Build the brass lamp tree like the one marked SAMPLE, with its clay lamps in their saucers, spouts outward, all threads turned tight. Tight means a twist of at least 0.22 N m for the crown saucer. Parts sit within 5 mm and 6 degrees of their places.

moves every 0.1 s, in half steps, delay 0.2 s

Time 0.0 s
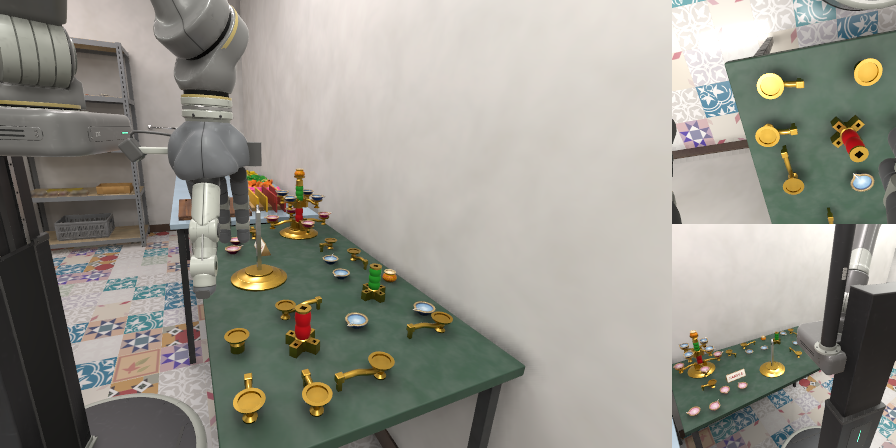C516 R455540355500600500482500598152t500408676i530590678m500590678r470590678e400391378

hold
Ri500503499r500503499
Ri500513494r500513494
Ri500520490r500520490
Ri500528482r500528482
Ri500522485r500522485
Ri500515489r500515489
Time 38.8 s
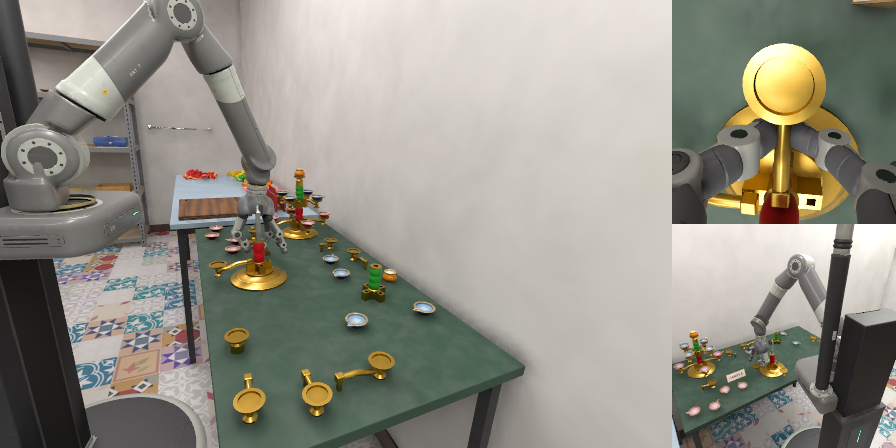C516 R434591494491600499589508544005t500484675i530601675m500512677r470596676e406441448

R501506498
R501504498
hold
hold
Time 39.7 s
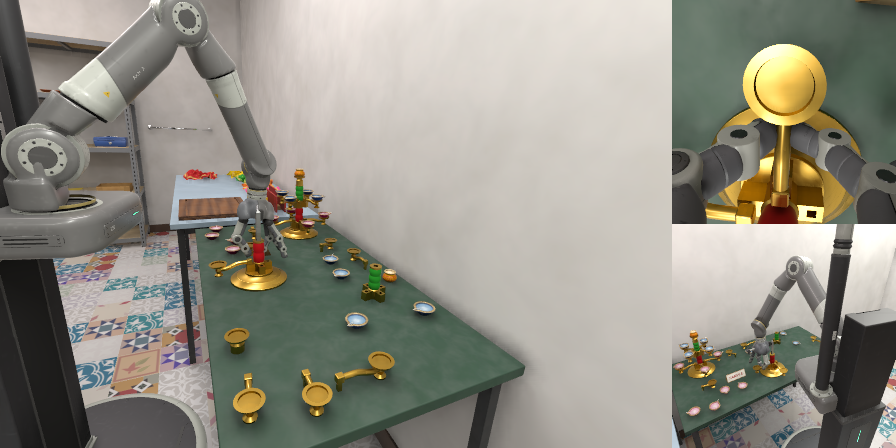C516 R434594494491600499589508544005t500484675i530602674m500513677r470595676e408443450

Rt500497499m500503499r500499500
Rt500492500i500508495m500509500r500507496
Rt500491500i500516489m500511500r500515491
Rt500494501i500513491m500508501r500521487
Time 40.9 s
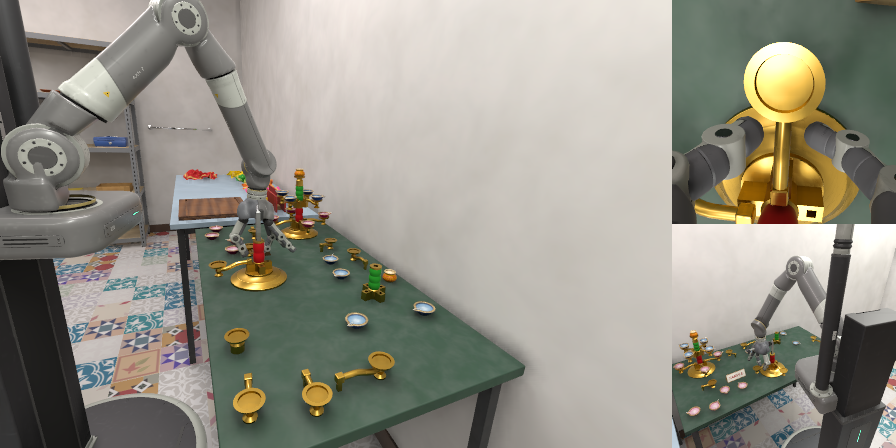C516 R434594494491600500589508544029t500473676i530617664m500526678r470623659e408443449

R512440506501506498500i500505495
R536438518501516494500
R561444522500526491500i500503497
R577448516500534491500i500505496
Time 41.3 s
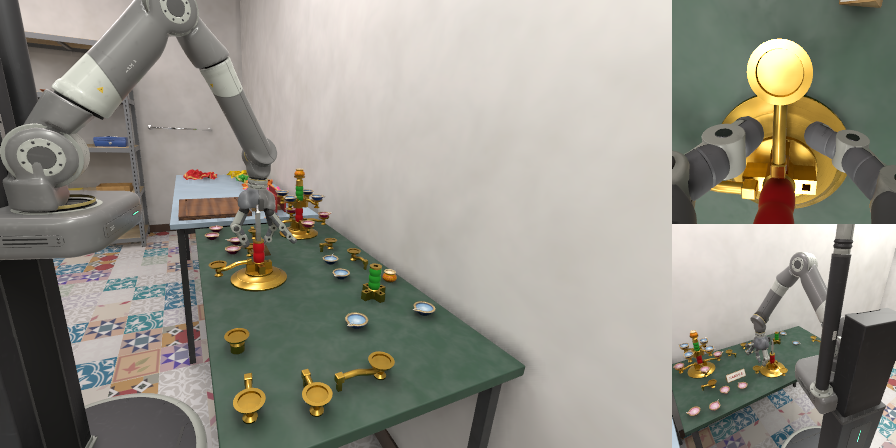C516 R436584495493600500591506541029t500473676i530622660m500526678r470622659e404439446

R584454498499538493500
R583466477498540495500i500504496
R576482456500542496500i500501499
R569494434500546496500
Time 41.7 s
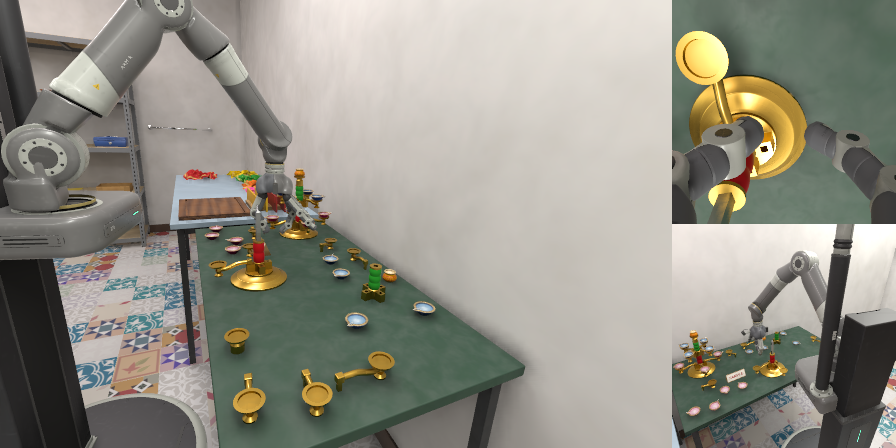C516 R453573497499600501599501516029t500473676i530625657m500526678r470622659e401437446

R562504417498550495500
R554514406498552495500e516500477
R546520400498554495500
R542522396498556495500
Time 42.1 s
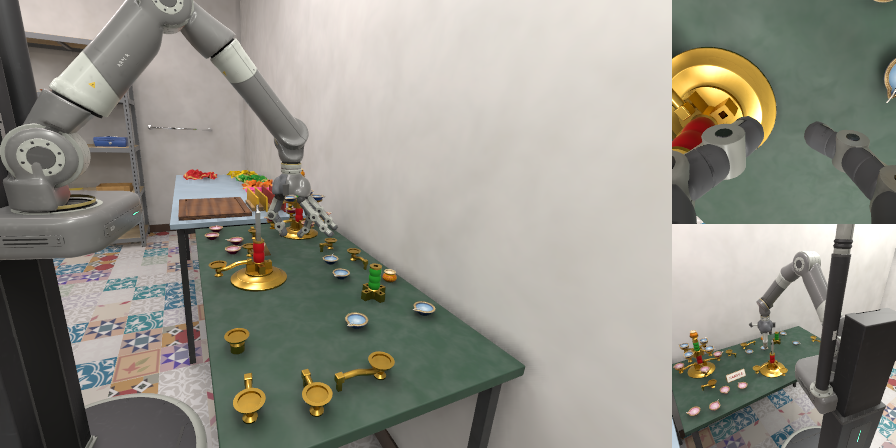C516 R468573482502600500598498479029t500473676i530625656m500526678r470622659e404437443

R537522396496556494500
R534524394495554493500
R534522392489552490500
R534520392485550486500
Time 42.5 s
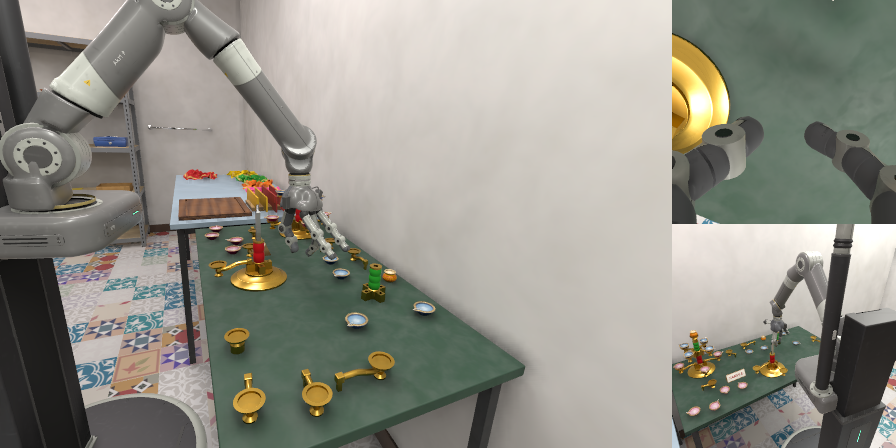C516 R477578459505600497580494440029t500473676i530625657m500526678r470622659e407438439

R534518394481544484500
R536518393478538486500
R540516390479528489500
R543514387488514494500
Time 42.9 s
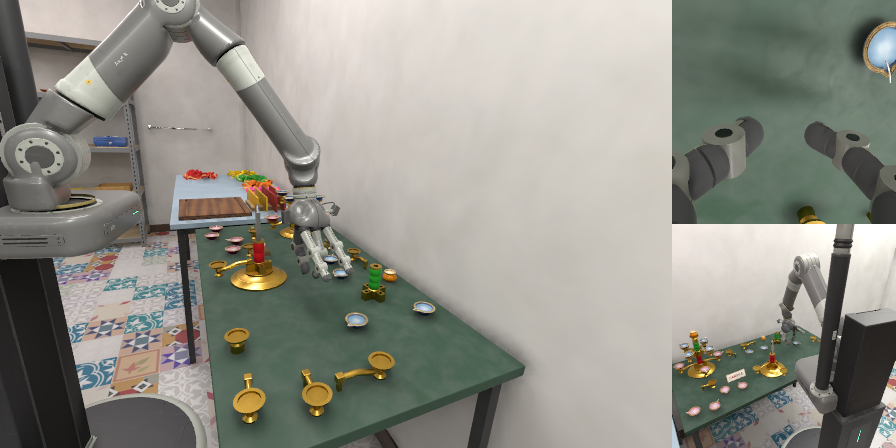C516 R485582434511598483552479417029t500473676i530625657m500526678r470622659e410441441

R546512387496504496500
R549514386
R551514389498498499500
R553514390
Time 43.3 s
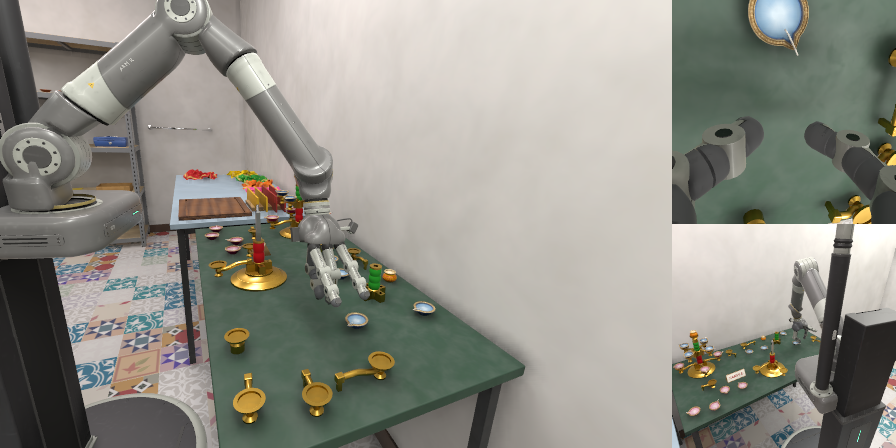C516 R495585409513596474543471414029t500473676i530625657m500526678r470622659e418446439

R551516394
R546516404
R539514423
R527510446e519522458
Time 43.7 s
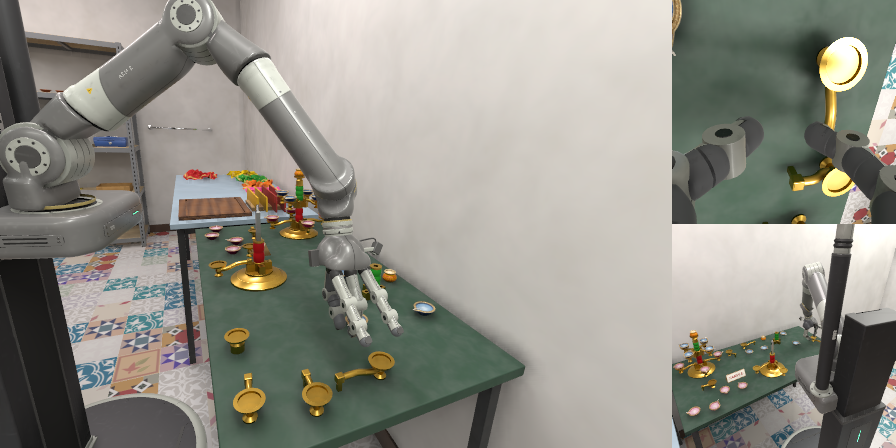C516 R506589386513596474543471415029t500473676i530625657m500526678r470622659e428453425

R515506470
R506502488
R503500499
hold
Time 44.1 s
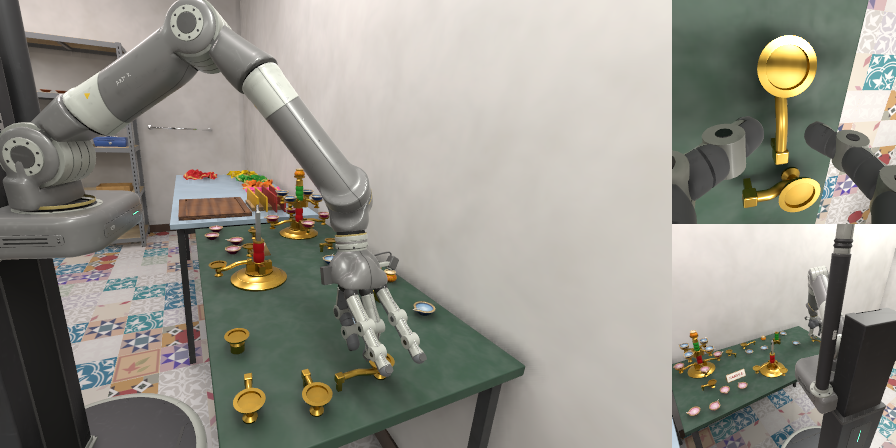C516 R511591375513596474543471415029t500473676i530625657m500526678r470622659e432459416

hold
R502524496
R506546492
R505550489
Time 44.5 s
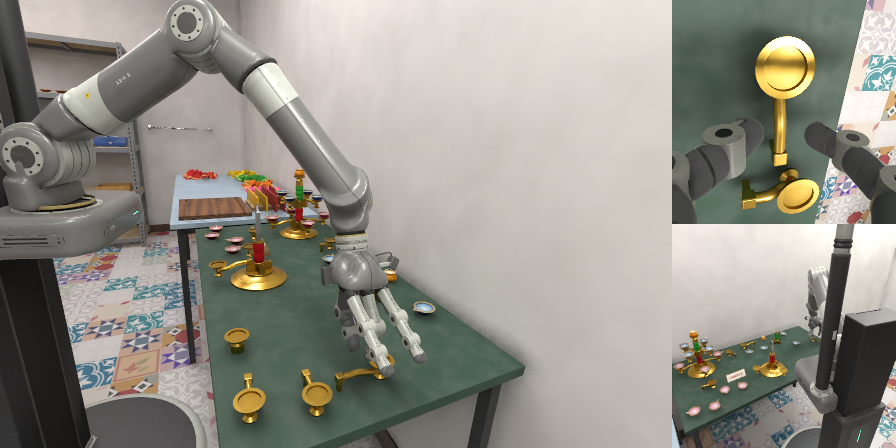C516 R512591375514596474543470415029t500473676i530625657m500526678r470622659e432459416

R505536491
R503522495
R501514498
R501506498
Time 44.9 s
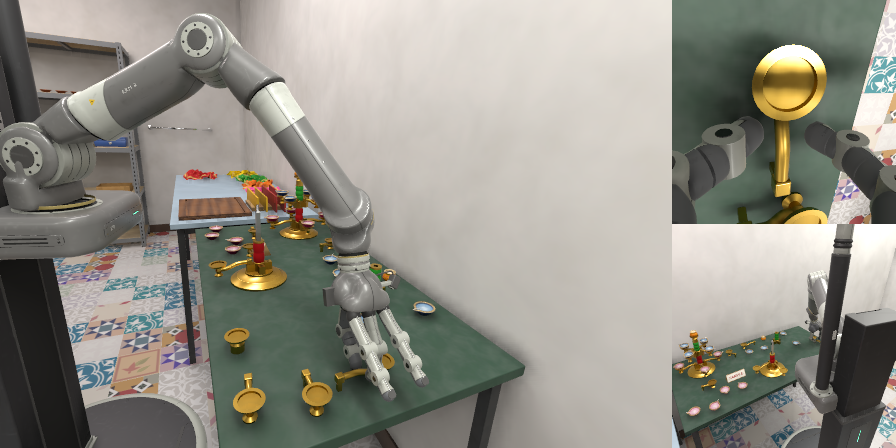C516 R513601373513596474543471415029t500473676i530625657m500526678r470622659e437465415

hold
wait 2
Rt500505500m500495500r500503497
hold
Rt500505500m500495500
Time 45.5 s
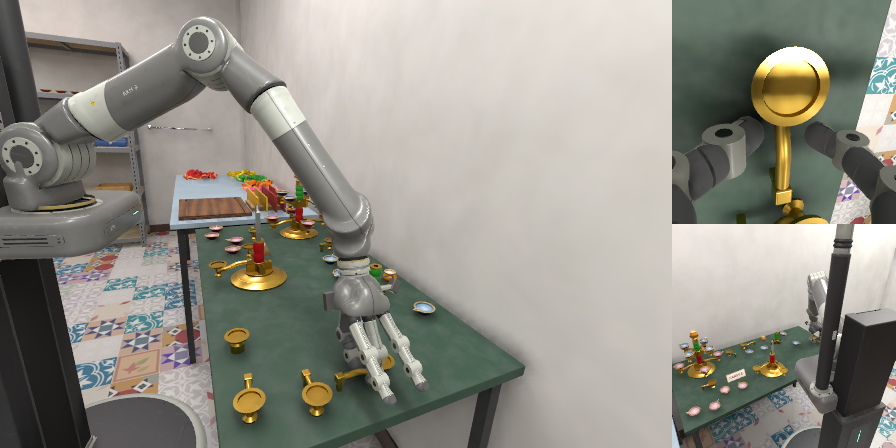C516 R513602373513596474543471415029t500473676i530625657m500526678r470622659e437467414

Rt500505500m500495500
Rt500505500m500495500
Rt500505500m500495500
Rt500505500m500495500
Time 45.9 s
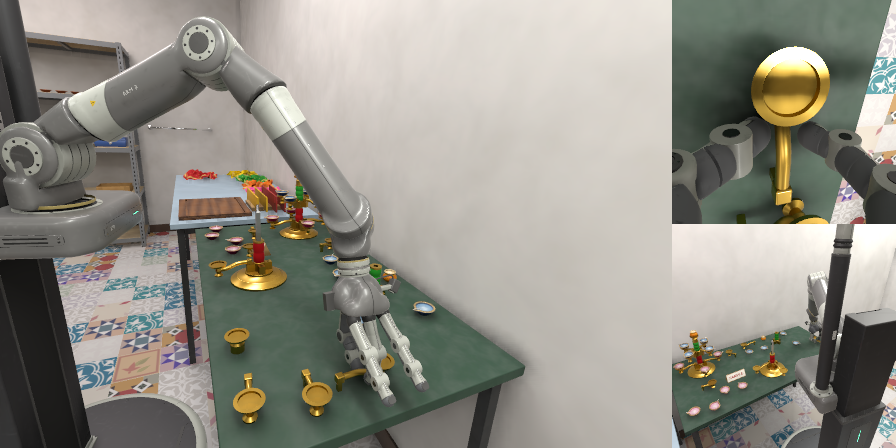C516 R513602373513596474543470415017t500479676i530625657m500519678r470621660e437467414

Rt500505500m500495500
Rt500499500m500495500
Rt500505498i500499501m500492497r500503497
Rt500514494i500495504m500479490r500500499
Rt500524488i500493506m500467481r500496503
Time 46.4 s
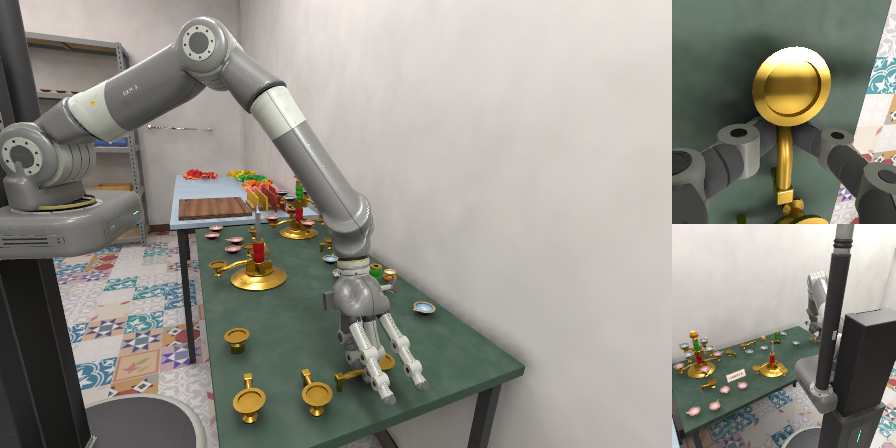C516 R513602373513596474543470415009t500483676i530625657m500515679r470621660e437466415

R500490500t500525487i500493506m500465479r500494505
R498470499t500525487i500492506m500464479r500494504
R487458516500506500500t500524488i500492506r500496503
R468458545500518500500i500492506r500496503
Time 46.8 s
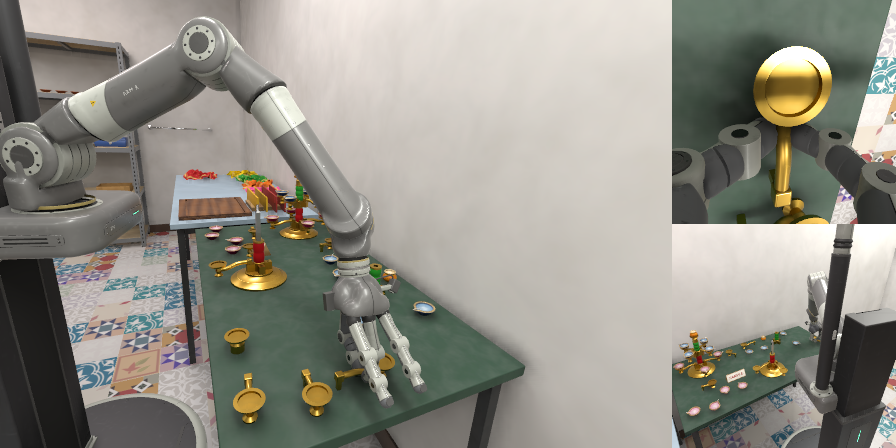C516 R513602373513596474543471415005t500484675i530619662m500513677r470614666e437466415

R451464574500530500500i500492505r500494504
R438466592500540500500i500492505r500497502
R433468601501548498500i500492505
R431474602500554500500i500492504r500499500
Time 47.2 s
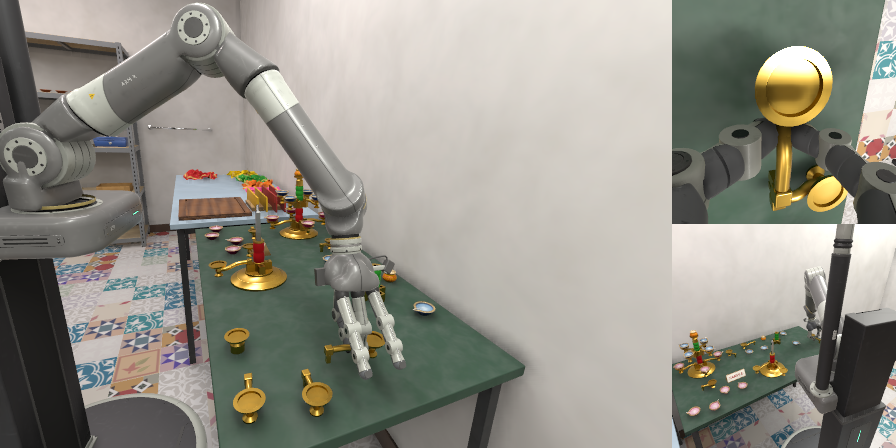C516 R507593382510596473532471410004t500485675i530610668m500513677r470609669e432458423

R431480602500558500500
R432486603500560500500i500496502r500498501
R433490601500560500500i500495502r500495503e464492562
R432494600500560500500
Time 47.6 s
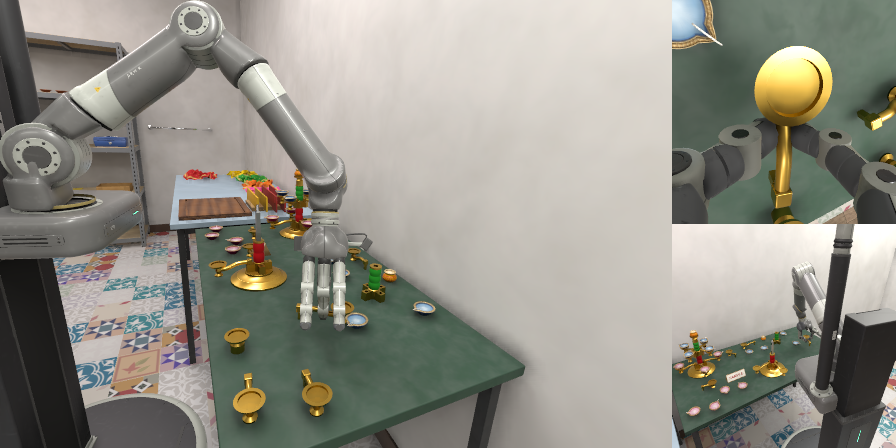C516 R491588403501596471495471404004t500485675i530600674m500513677r470606671e422452442

R432498600500560500500
R431500602499560502500
R430502603499558502500
R428502603499556502500
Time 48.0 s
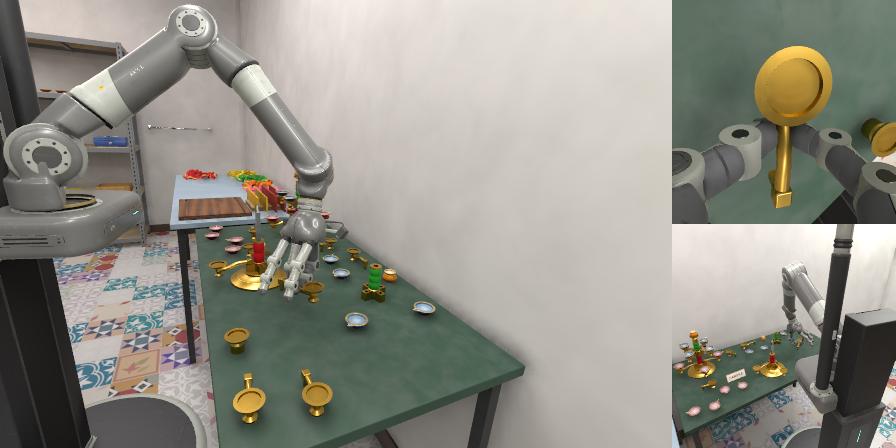C516 R476586425489596474453472417004t500485675i530596676m500513677r470602674e414451455

R430502599500550500500
R436502591500540500500
R447500574499530502500
R462500553499520502500
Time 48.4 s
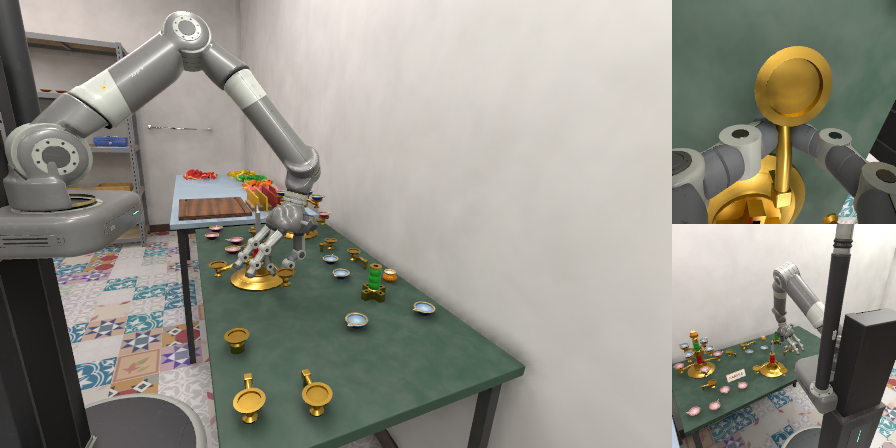C516 R461586447480596480423471443004t500485675i530595676m500513677r470601674e405451466

R478500531499512502500
hold
R499498502502500501500
hold
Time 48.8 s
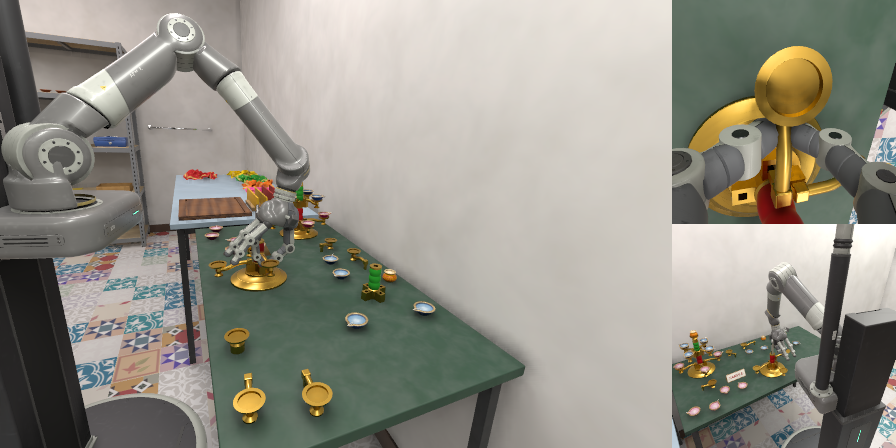C516 R452587460476595482414470457004t500485675i530595676m500513677r470601674e399450471

hold
R501504498501498503500
R504510497500494504500
R503512499
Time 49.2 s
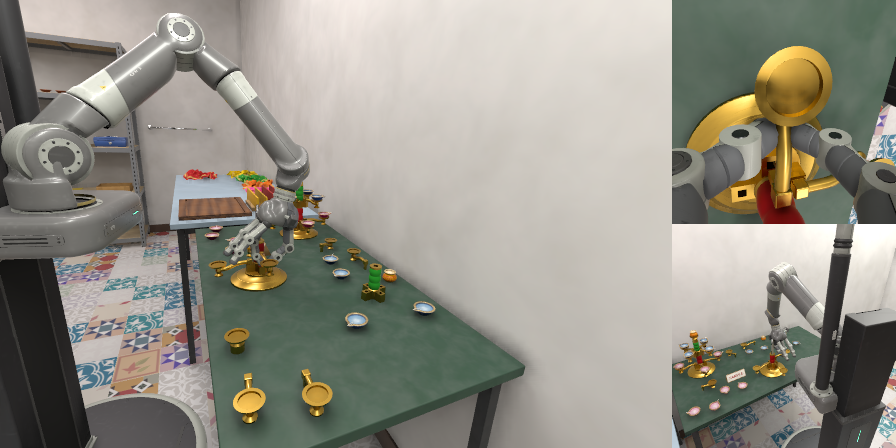C516 R451587460475595483415470457004t500485675i530595676m500513677r470601674e399450471

R500514500499498502500
R498518499
R500520500
R500518500
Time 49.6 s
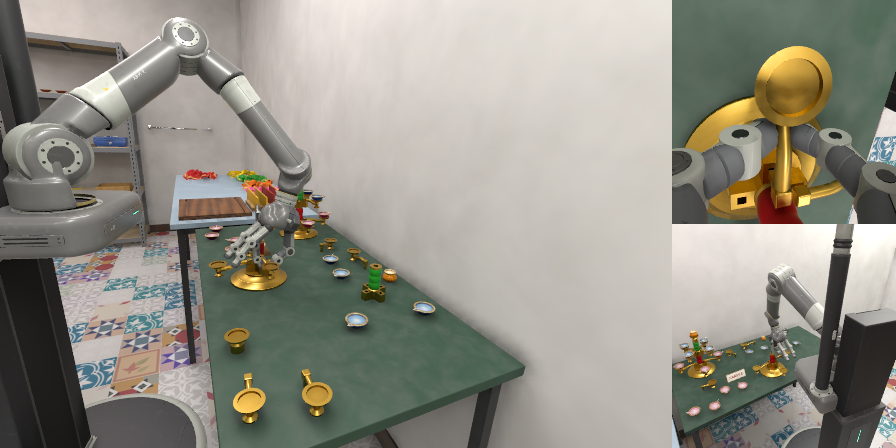C516 R452589460474595482417468455004t500485675i530595676m500513677r470601674e401453472

R499512502
R500506500
R500504500
hold
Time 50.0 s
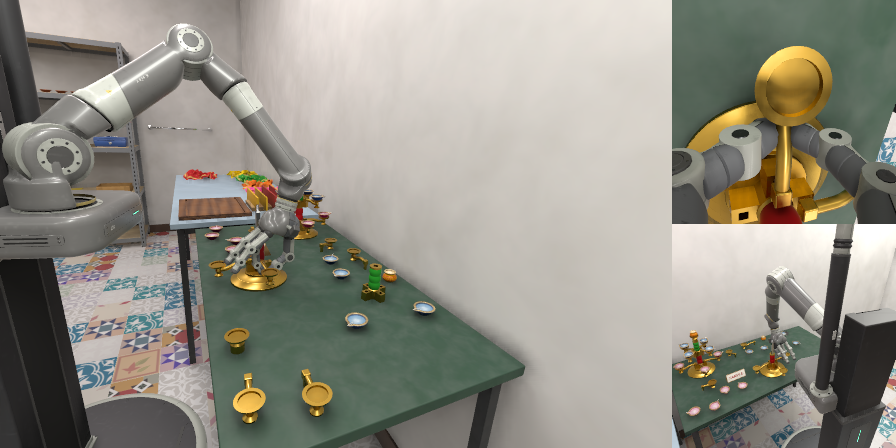C516 R452593460473595482417468455004t500485675i530595676m500513677r470601674e403455473

hold
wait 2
Rt500515494m500477489
Rt500503499m500496499
Rt500499500m500501500
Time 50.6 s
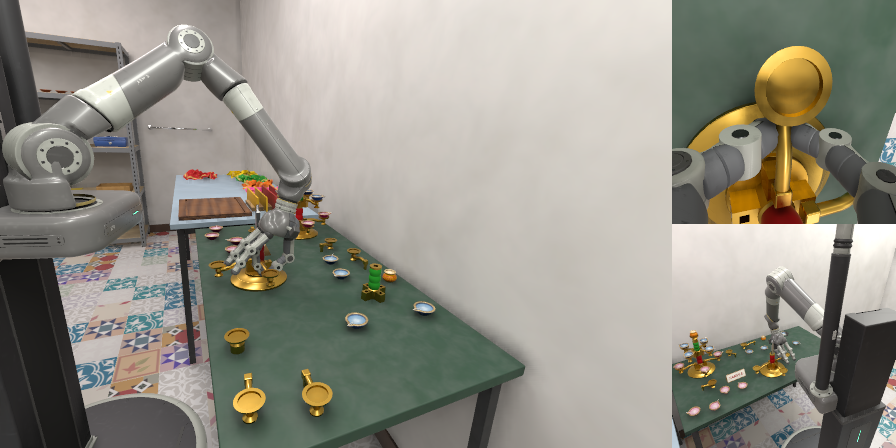C516 R452594460474595482417468455004t500485675i530595676m500513677r470601674e403456473

Rt500498500m500502500
Rt500497499m500503499
Rt500494499i500505497m500506499r500504497
Rt500483500i500516492m500516500r500513492
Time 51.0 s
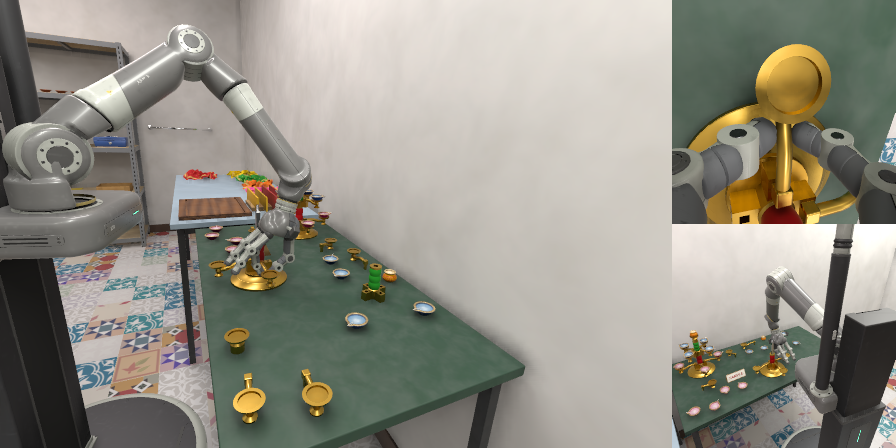C516 R452594460474595482417468455009t500482676i530595676m500515678r470601674e403456473

Rt500477501i500517491m500522501r500518488
Rt500476501i500520487m500524501
Ri500513490m500516500r500508494
Ri500511491r500506495
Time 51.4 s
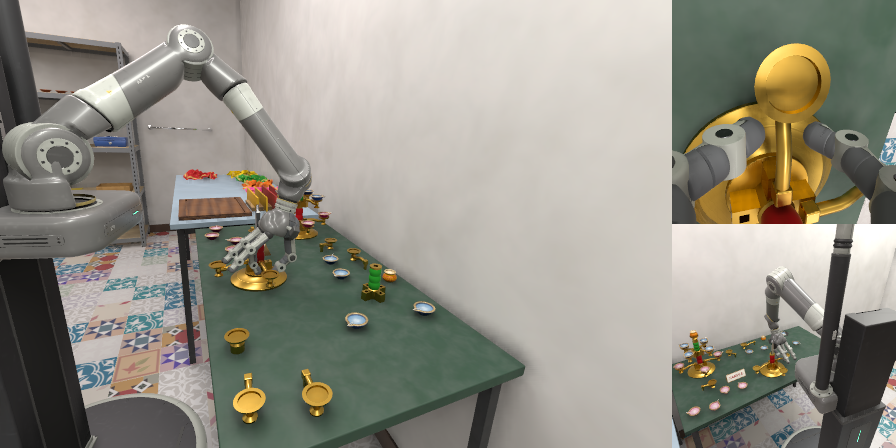C516 R452594460474595482417468455035t500470676i530608670m500528678r470612667e403455473

Ri500507494r500505495
hold
Rr500504496
hold
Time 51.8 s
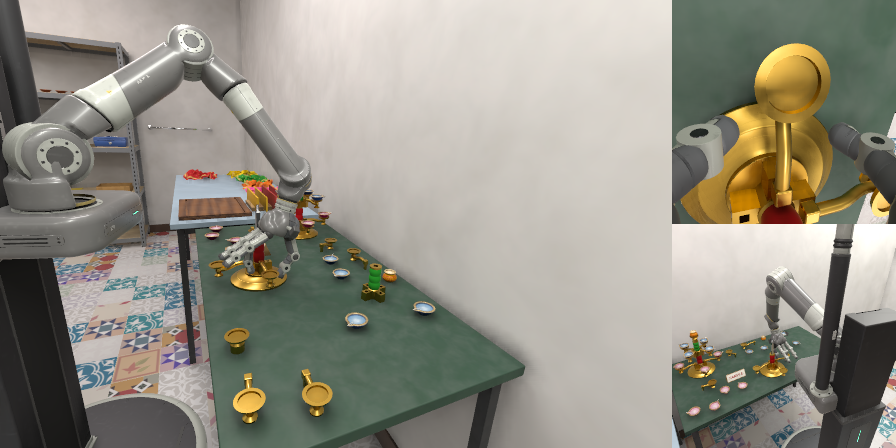C516 R452594460474595482417468455066t500454676i530622659m500544678r470621660e403456473

Rr500505496
Rr500505496
R500498500r500505496
R500488500r500502498
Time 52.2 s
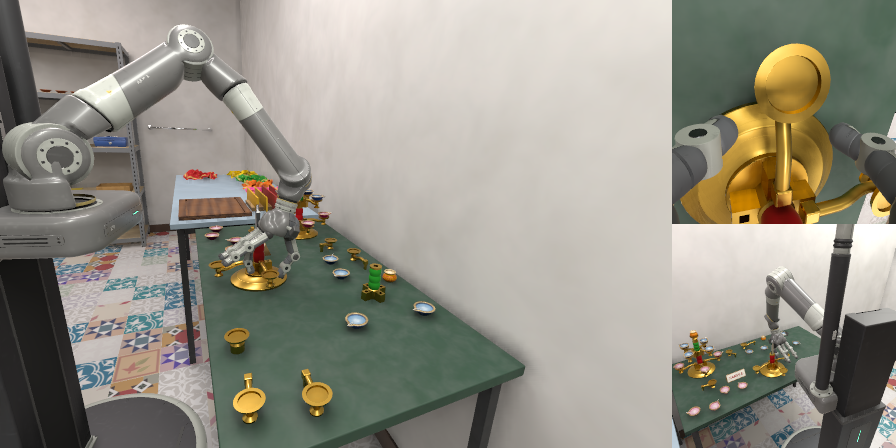C516 R452594460474595482417468455067t500454676i530624657m500544678r470621661e403456473

R500462500e486476484
R499436502501498498500e473456473
R496416504506492492500e454438463
R491410513510488489500
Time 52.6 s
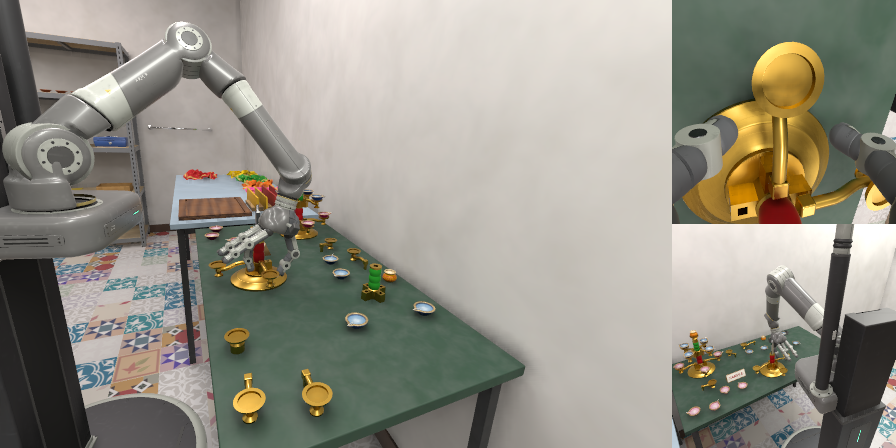C516 R452590460474595482417468455067t500454676i530624657m500544678r470624657e402453471

R484416528512484490500
R477432545510482489500
R465456565510482489500
R451478578509480491500
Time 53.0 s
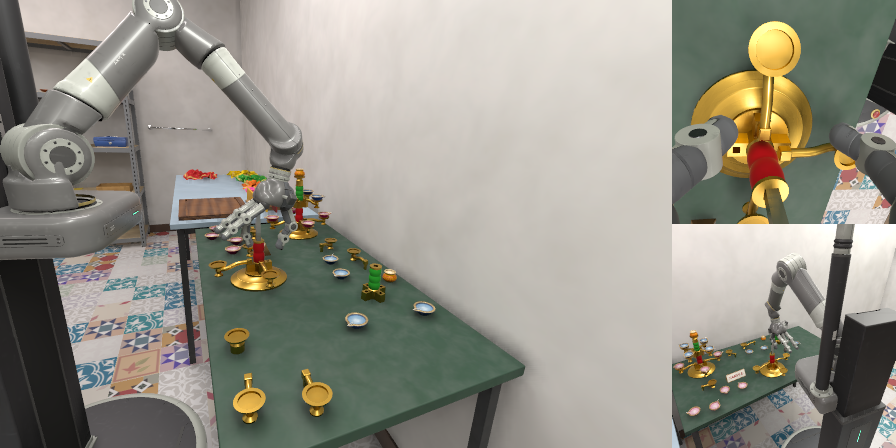C516 R450572463482597487419478446067t500454676i530624657m500544678r470625657e389439462

R441500589510476494500
R432516595509472496500
R424522596505472498500
R418526595507470499500
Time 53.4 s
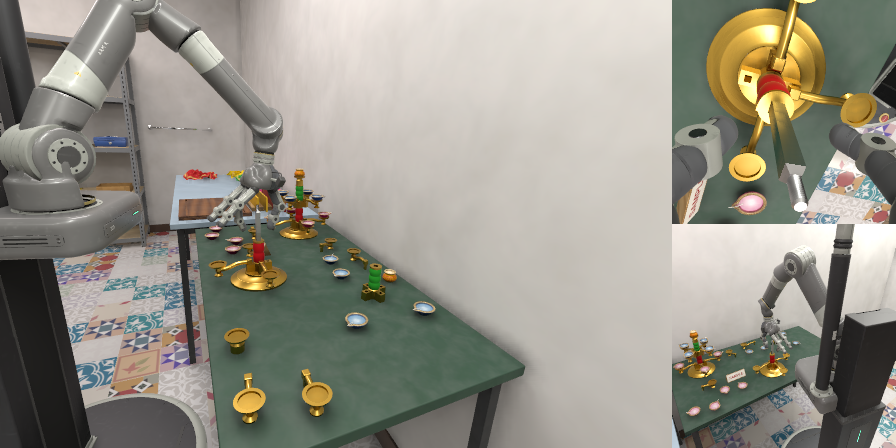C516 R440566480491599492427488432067t500454676i530624657m500544678r470625657e377432459

R419528594507468499500
R421526594506470501500
R424526598506470501500
R426528597507470504500
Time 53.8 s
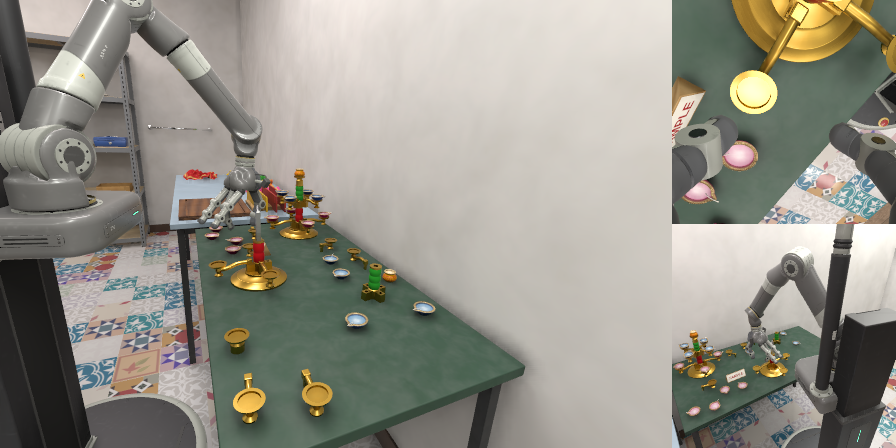C516 R423572501494600495445492417067t500454676i530624657m500544678r470625657e370433463

R430528599506472505500
R433530601505474507500
R434534603507476508500
R435536602509480509500
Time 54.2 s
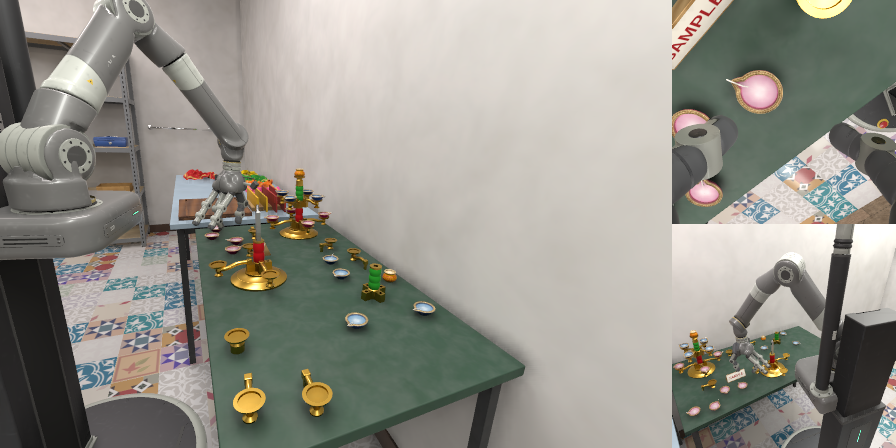C516 R407578523493600497465495407067t500454676i530624657m500544678r470625657e366438472

R434538599507488508500
R433538594504492504500
R435534584
R443528568
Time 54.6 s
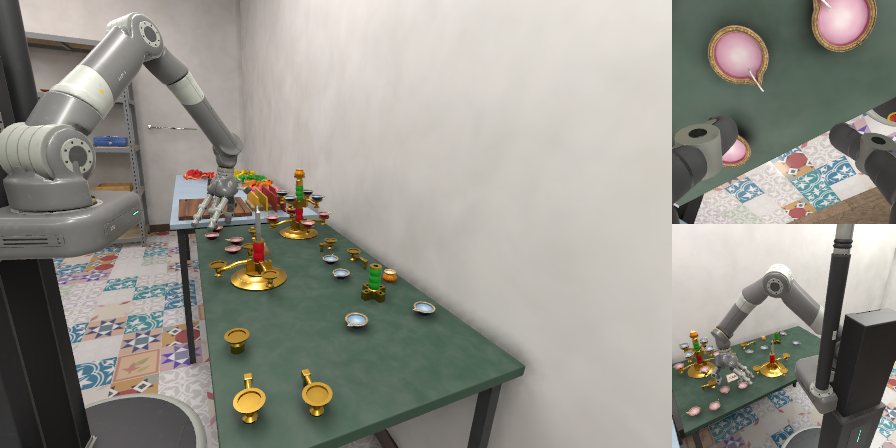C516 R392585545487599499480496402067t500454676i530624657m500544678r470625657e365448484

R458520548
R474512529
R489506512
hold
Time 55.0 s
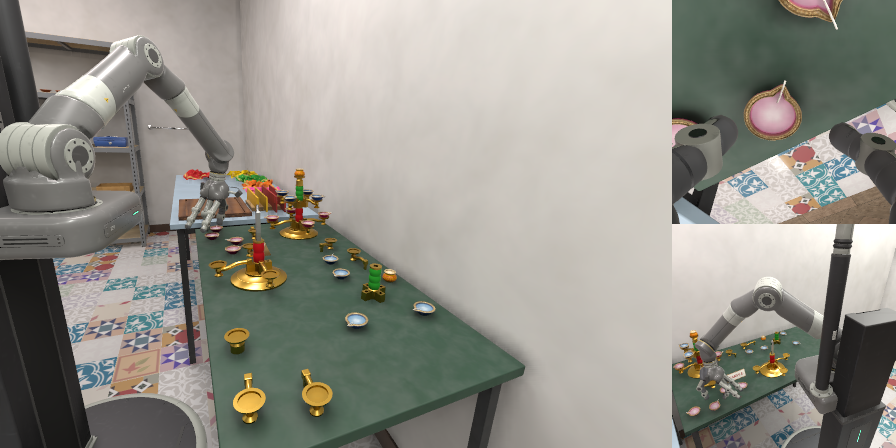C516 R379592560486599499481497402067t500454676i530624657m500544678r470625657e359458493

hold
hold
hold
R498520499501498503500
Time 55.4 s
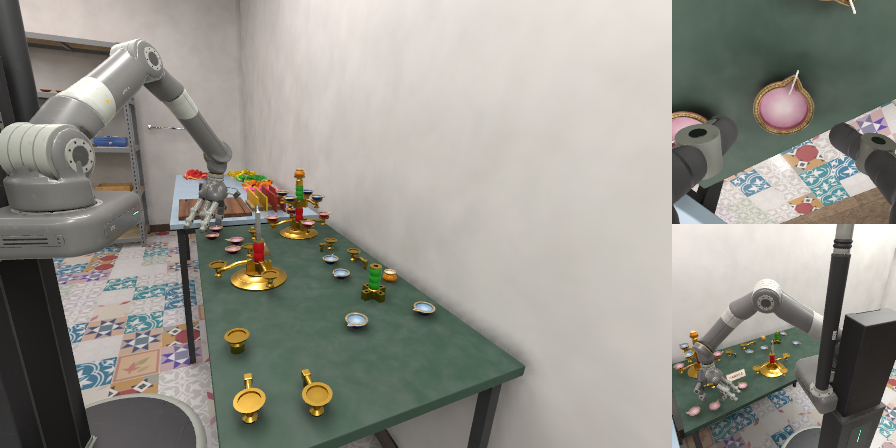C516 R377593562486599500481497402067t500454676i530624657m500544678r470625657e359459494

R498540499499494502500
R498544499
R496532500
R496520498503500499500
